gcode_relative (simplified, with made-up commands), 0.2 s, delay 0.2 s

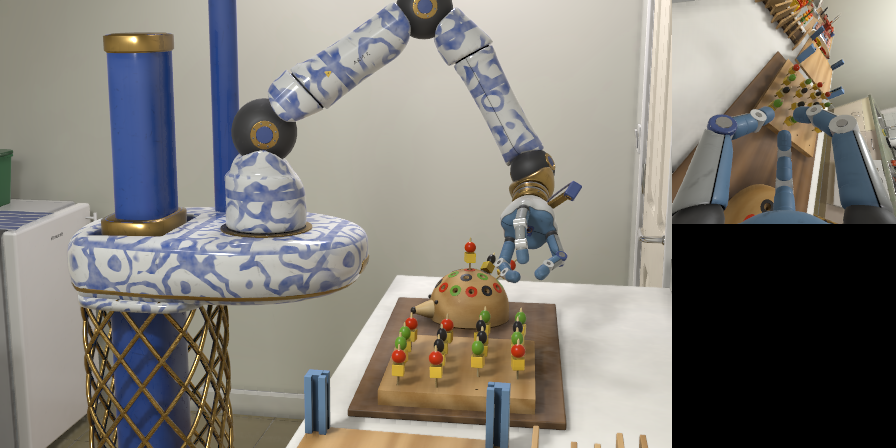R 512 -158 129, 0 -89 -45, -95 -14 27, 26, tips 0 -21 147, 18 10 146, -18 11 147. Base. Camera 558 -1656 503, -22 96 -20, 98 22 -1

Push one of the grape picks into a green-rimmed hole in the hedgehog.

G91 G1 X-0.7 Y-12.1 Z-9.6 A0.6 B0.0 C0.1 S26.3
